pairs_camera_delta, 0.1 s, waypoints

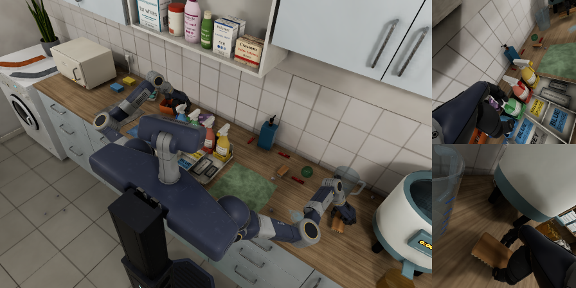R 601 360 1316, -7 72 69, 91 34 -26, 50, tips 15 12 125, 23 77 126, 6 77 125, -10 41 57, -21 40 52. L -182 -170 1424, -6 71 70, -91 25 -33, 38, tips 15 -20 125, 24 -73 126, 7 -73 125, -10 -40 66, -21 -39 59. Base. Camera 1197, 7 -71 -70

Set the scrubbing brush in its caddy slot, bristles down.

R: position x=-7 y=-6 z=-1 rotation rx=+0.2 ry=-0.3 rz=-0.4 grip=-14 thumb thumb_x=+1 thumb_y=+18 thumb_z=-2 index index_x=-1 index_y=-10 index_z=-1 middle middle_x=+0 middle_y=-8 middle_z=-2 ring ring_x=+0 ring_y=+1 ring_z=-1 little little_x=+0 little_y=+1 little_z=-1 | L: position x=+0 y=+0 z=+0 rotation rx=-0.1 ry=+0.1 rz=+0.3 thumb thumb_x=+0 thumb_y=+0 thumb_z=+0 index index_x=+0 index_y=-1 index_z=+0 middle middle_x=+0 middle_y=+0 middle_z=+0 ring ring_x=+0 ring_y=+0 ring_z=+0 little little_x=+0 little_y=+0 little_z=+0 | base forward=+0 left=+0 turn_left=+0.0
